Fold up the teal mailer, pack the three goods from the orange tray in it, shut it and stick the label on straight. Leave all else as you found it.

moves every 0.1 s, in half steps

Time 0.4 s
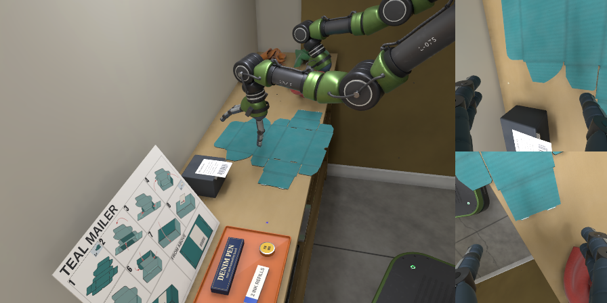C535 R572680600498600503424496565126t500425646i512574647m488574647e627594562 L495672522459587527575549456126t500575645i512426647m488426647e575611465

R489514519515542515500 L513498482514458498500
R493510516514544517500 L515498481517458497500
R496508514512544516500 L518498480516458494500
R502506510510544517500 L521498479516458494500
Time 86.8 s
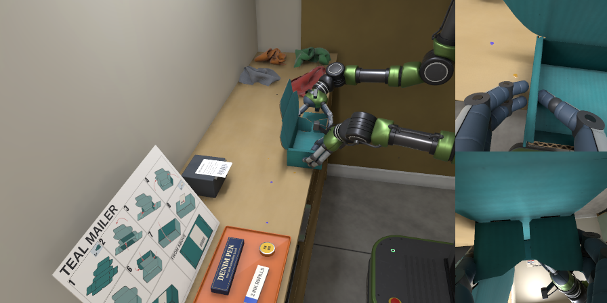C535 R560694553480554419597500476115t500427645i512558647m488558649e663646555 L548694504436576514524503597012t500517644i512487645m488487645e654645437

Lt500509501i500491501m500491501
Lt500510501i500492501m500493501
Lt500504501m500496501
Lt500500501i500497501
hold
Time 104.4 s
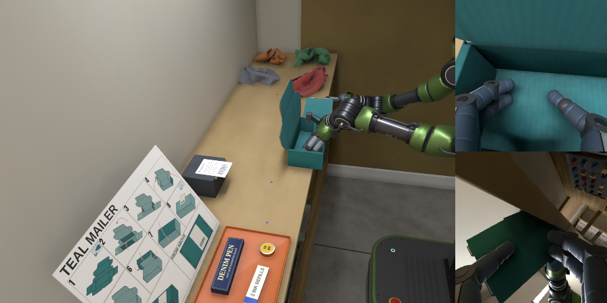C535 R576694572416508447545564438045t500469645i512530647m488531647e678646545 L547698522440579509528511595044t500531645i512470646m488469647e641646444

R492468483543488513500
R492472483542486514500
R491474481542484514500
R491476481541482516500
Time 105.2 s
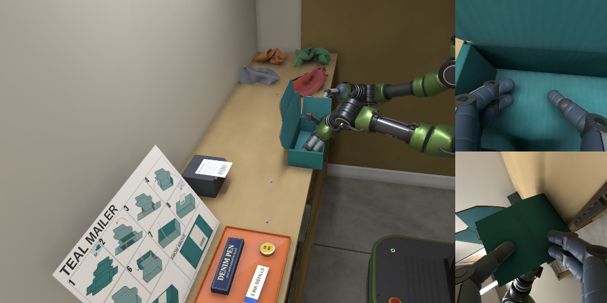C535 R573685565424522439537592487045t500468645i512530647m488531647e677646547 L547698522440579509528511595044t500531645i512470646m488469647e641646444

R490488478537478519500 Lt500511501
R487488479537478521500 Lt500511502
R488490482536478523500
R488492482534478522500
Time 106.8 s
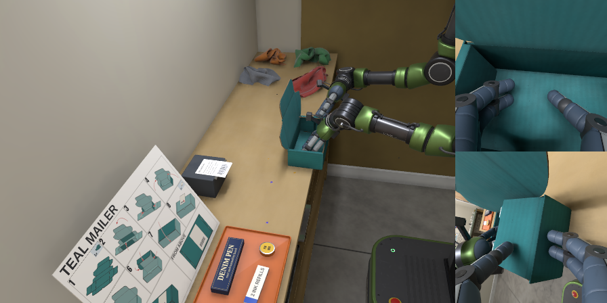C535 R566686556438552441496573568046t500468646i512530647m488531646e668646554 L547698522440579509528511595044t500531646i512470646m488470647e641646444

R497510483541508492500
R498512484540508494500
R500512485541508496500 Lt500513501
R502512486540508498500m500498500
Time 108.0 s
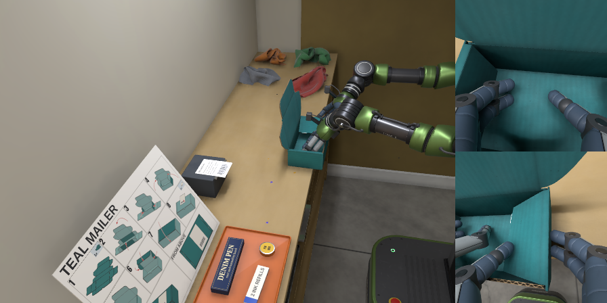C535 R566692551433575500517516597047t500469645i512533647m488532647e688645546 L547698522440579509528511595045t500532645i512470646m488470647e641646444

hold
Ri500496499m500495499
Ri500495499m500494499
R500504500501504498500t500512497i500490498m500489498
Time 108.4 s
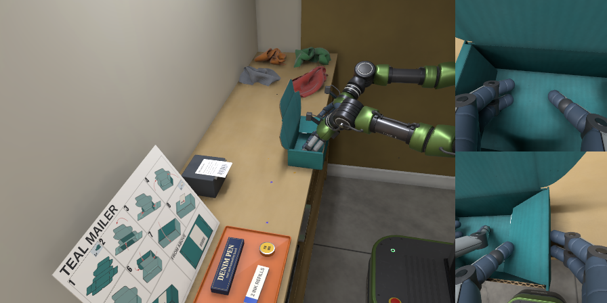C535 R566692551433574500518516597046t500469645i512532646m488532647e689645546 L547698522440579509528511595045t500531645i512470646m488469647e641646444

R498506504505506498500t500525492i500481496m500480495
R499508506509510495500t500533486i500473492m500472491
R499508506511510496500t500524489i500474491m500473490
R500508504511510496500t500517493i500472490m500470489
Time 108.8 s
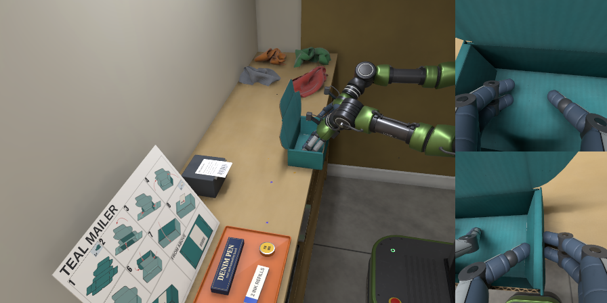C535 R566693553435575508523510597013t500492638i512522644m488522644e689645546 L547698522440579509528511595044t500531645i512470646m488469647e641646444

R499506502510510498500t500511496i500474490
R500508504510512498500i500475491
R498510505511512496500
R499514508511512496500t500513496 Lt500513501
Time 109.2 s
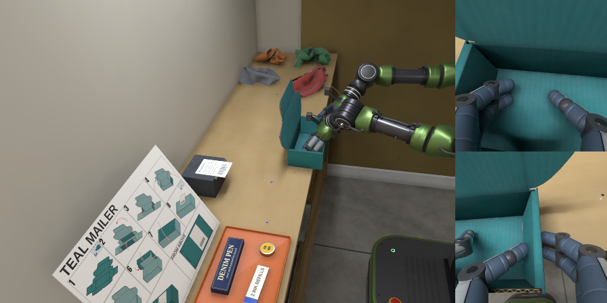C535 R566693554437576517529503596012t500490639i512519645m488519645e690645547 L547698522440579509528511595045t500532646i512470646m488469647e641646444

R498516510511512496500i500477490
R497516512510510498500
Lt500511501
Rt500517492i500480491m500479491
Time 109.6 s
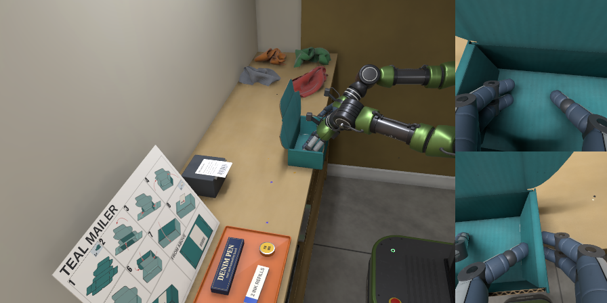C535 R566693554438575523533498594012t500490639i512519645m488519645e691644547 L547698521440579509528510595048t500534646i512470646m488469647e641646444

Lt500509501
Lt500508501
Lt500504501i500501500m500502500
R499514508 Lt500493499i500506499m500507499
R499512508 Lt500485497i500511498m500512498
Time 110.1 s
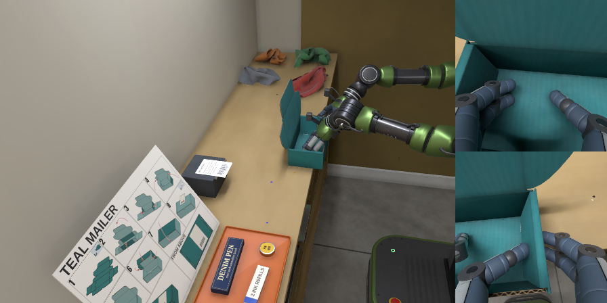C535 R566693555438575524533498594011t500491638i512519645m488519645e691645548 L547698522440579509528510595043t500533645i512473646m488472646e641646444

R499510508 Lt500483496i500511498m500511498
R499508508 Lt500489498i500504500m500507499
R499506506 Lt500509502i500491502m500496501
Li500489502m500494502
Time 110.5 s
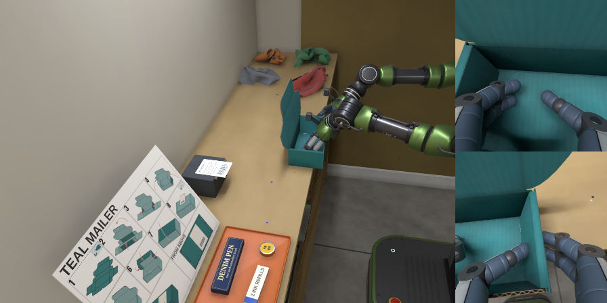C535 R566693555438575524533497594011t500491638i512519645m488519645e691645548 L547699522440579507528513595031t500523644i512475646m488474645e640646445

Lm500493502
Lt500510502m500492502
Lt500511502m500491503
Lt500512503m500491503
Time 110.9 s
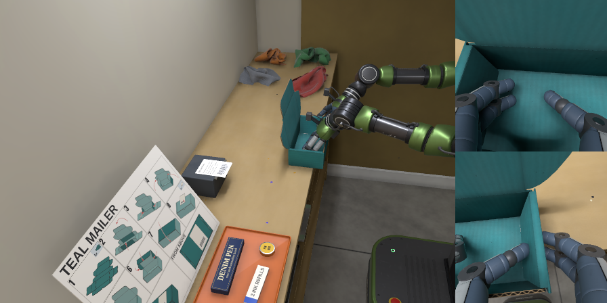C535 R566693555438575524533497594011t500491638i512519645m488519645e691645548 L547698522440579508528512595038t500527644i512470647m488473646e640646445

R499500502500500500500 Lt500512503m500490503
Lt500512502
Lt500512502m500491502
Lt500512502
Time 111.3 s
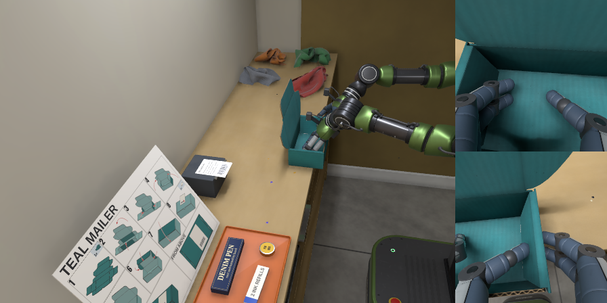C535 R566693555438575524533497594011t500491638i512519645m488519646e691645548 L547698522440579508528512595043t500529645i512470647m488468647e641646445

R500500500500500500500 Lt500512502
Lt500512502m500495501
Lt500512502m500497500
Lt500512502m500498500
Rt500511496i500485494m500485494 Lm500499500
Rt500503499i500496499m500495499 Lt500513501m500500499
Rt500499500i500501500m500501500 Lm500501499
Rt500498500i500502500m500502500 Lm500501499
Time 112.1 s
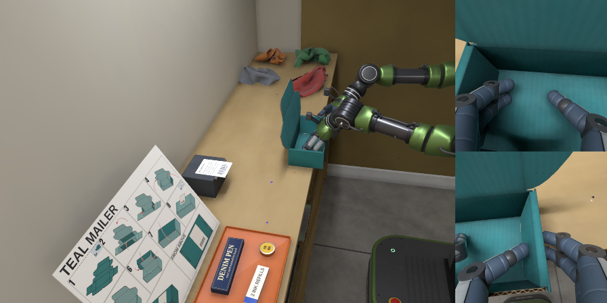C535 R566693555438575523533498594015t500490639i512521646m488521646e691645548 L547698522440579508528511595045t500530645i512470647m488467647e641646445

Rt500497500i500503499m500503499 Lt500513502m500501499
hold
Rt500498500 Lt500514502
Rm500501500 Lm500499500
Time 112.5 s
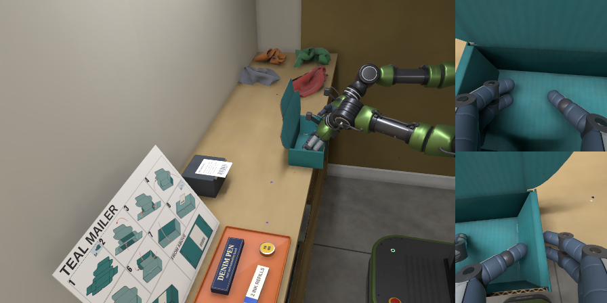C535 R566693555438575524533497594020t500486639i512523645m488523645e691645548 L547698522440580508528511595044t500531645i512470647m488469646e641646445

L503516499m500499500
Lm500499500
R499502502 Lt500514502m500500501
Rt500501500 Lt500514502
Lt500514502
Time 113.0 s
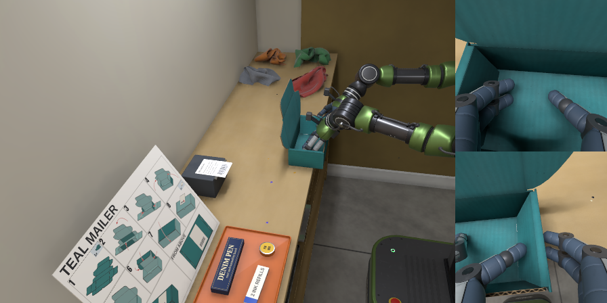C535 R566693555438575524533497594021t500486639i512524645m488523646e691645548 L547698522440579509528511595045t500532646i512470647m488469647e641646445

hold
R497504503 Lm500500499
R488508508502500505500
R477512512504502511500
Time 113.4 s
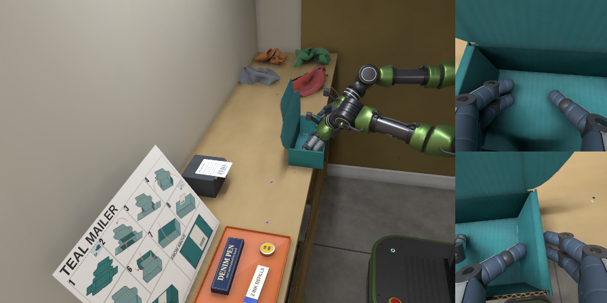C535 R565694555437574524533497594020t500486639i512524645m488523646e690645548 L547698522440579509528511595045t500532646i512470647m488471646e641646444

R472512514504502515500t500501500 Lt500512501
R470512513506500516500t500502500 Lm500498500
R470508513505500518500
R467508514505500518500t500502500 Lm500497500
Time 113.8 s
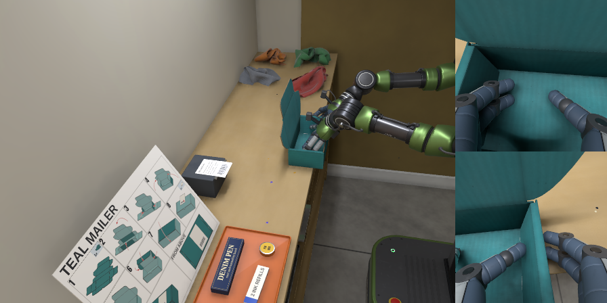C535 R560695557430567526534498594021t500486639i512524645m488523646e689645548 L547698522440579509528511595045t500532646i512470647m488471646e641646444

R467508514505500518500
R470508513504498515500
R480506511t500503499
R490504508502500505500t500504499
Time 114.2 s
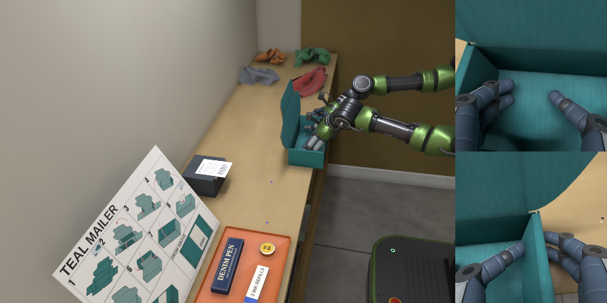C535 R555696559425561527533498594021t500485640i512524645m488523646e686645548 L547698522440579509528511595045t500532645i512470647m488471646e641646445

hold
Lm500496501
Rt500505498
Rt500491505i500498501m500497501 Lt500511502
Rt500490506
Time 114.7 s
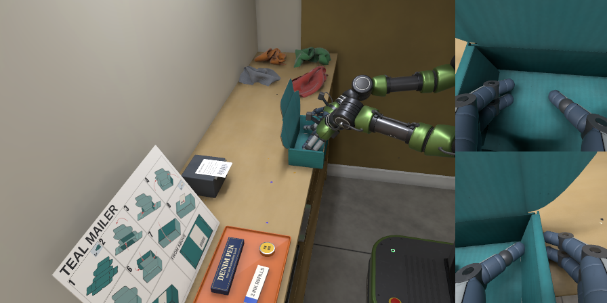C535 R555696559425560528533498594025t500481642i512523646m488522646e686645548 L547698522440579508528511595046t500532646i512470647m488469647e641646445

Rt500491505i500498501m500497501
Ri500496501m500496500
Rm500495500 Lm500498499
Ri500495500m500495500
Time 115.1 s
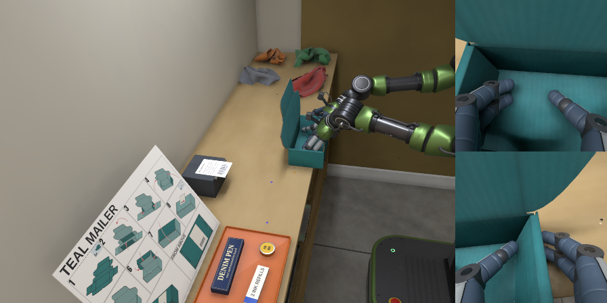C535 R555696559425560528533498594027t500475646i512519647m488518647e686645548 L547698522440579509528511595045t500532646i512470647m488469647e641646444

Ri500495500m500498500 Lt500511501
Ri500494500m500501500
Rt500508498i500494498m500493498
Rt500521492i500486494m500484494
Rt500531485i500477489m500475489
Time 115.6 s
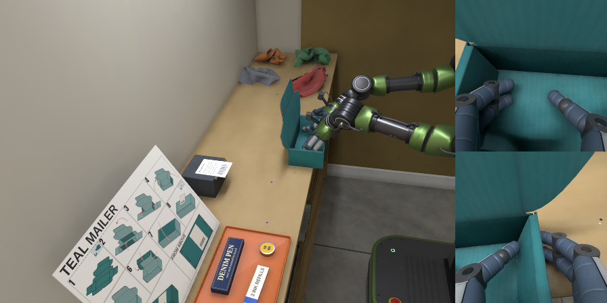C535 R555696560425560528534498594019t500480644i512516647m488516646e686645548 L547698522440579509528511595045t500531645i512470647m488469646e641646445

Rt500527486i500475488m500475488 Lm500498500
Rt500526487i500474487m500474487
Rt500520491i500475488m500474488
Rt500515494i500476488m500474488 Lt500513502m500500501
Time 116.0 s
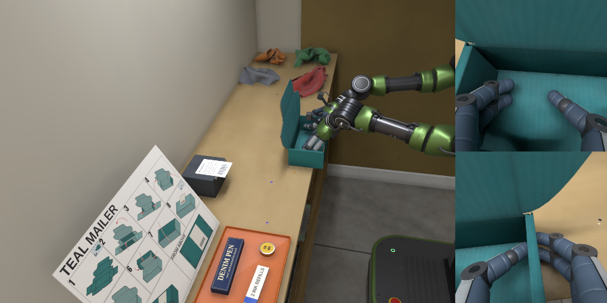C535 R555696560425560529534498594003t500492640i512512645m488512645e686645548 L547698522440579509528511595045t500531645i512470647m488468646e641646444

R501498494
R500498496i500476488m500474487
Rt500515492i500475487
R499498497 Lm500501500
hold
R501498498
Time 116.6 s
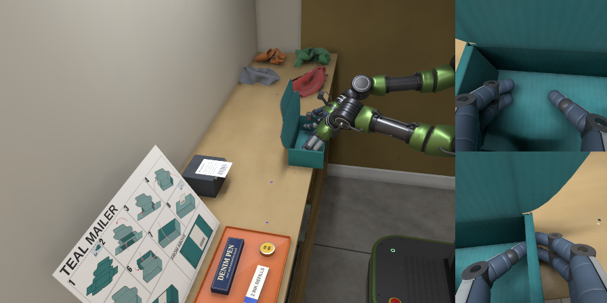C535 R555696561425560528534498594003t500491641i512511645m488511646e686645548 L547698522440579509528511595045t500532646i512470647m488469647e641646444

R500498500500498500500 Lm500501499
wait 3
Lt500512501
hold
Lm500499500
Lm500498500
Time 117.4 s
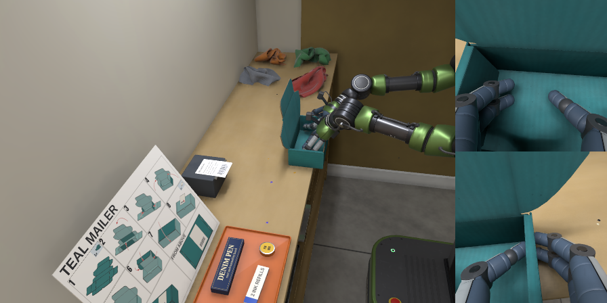C535 R555696561425560528533497594003t500490641i512510645m488510645e686645548 L547698522440579509528511595045t500532645i512470647m488470646e641646444

hold
R499500497t500513494i500479488m500479488 Lm500498501
R499510497t500509496i500481490m500482490
R499520497t500506498i500484491m500483491
R499526497t500504499i500485492m500484492
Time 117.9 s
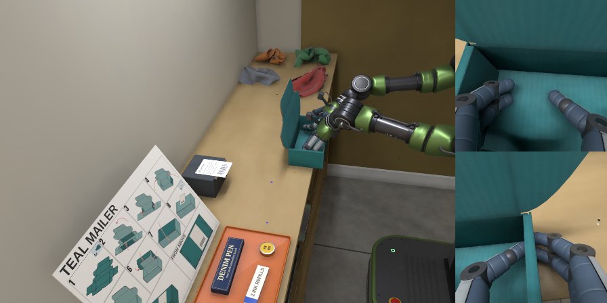C535 R555697561425559528533497594004t500489641i512510645m488509645e686645548 L547698522440579509528511595045t500532645i512470647m488469647e641646445

R499532497t500503500i500487494m500486493
R499536497t500508497i500492497m500491497 Lt500511502m500499500
R500540496t500508497
R500538496t500507497i500493497m500492497
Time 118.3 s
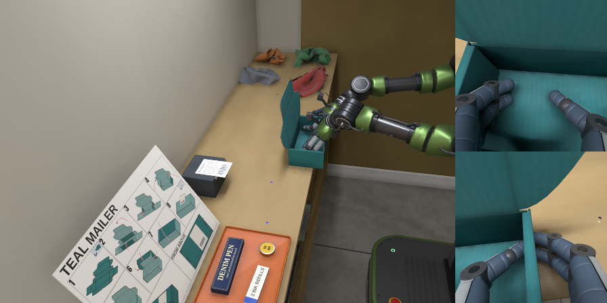C535 R555698561426561528534497594005t500488642i512510645m488510645e685645548 L547698522439579509528511595046t500533646i512470647m488469647e641646445

R499536497
Rt500506498 Lt500510501
Ri500493498m500492497 Lm500499499
Rt500505498 Lt500509501
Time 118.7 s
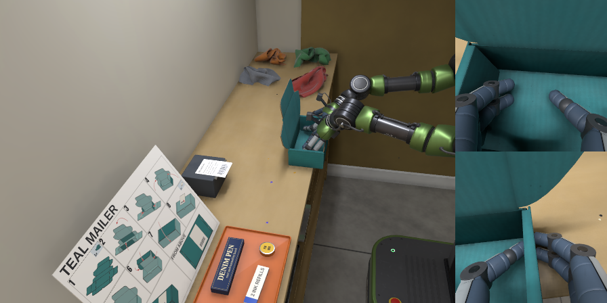C535 R555698561428563528534497594005t500488642i512510645m488510645e684646548 L547698522439579509528511595046t500533646i512470647m488470647e641646445

hold
Rt500507497i500491497m500490496
R497528497m500490497 L501514498
R497518497 L500502500t500508501
R497508497 L497486501m500497500
R497498497 L495472502
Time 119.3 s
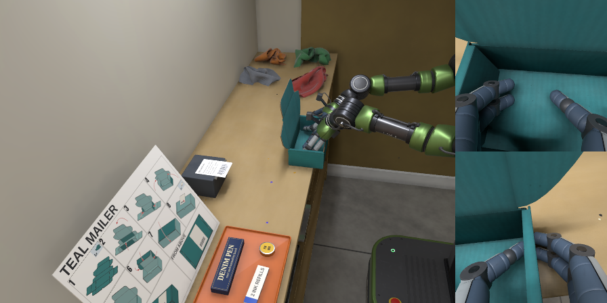C535 R555698561428563528534497594005t500488642i512510645m488509646e684646548 L547698522440580508528511595049t500536647i512470647m488470646e641646445

R497490497 L496454500t500503500
R497488497 L509428495t500494499
L525404487t500492499m500501501
Rt500505499i500496499m500494498 L537392471
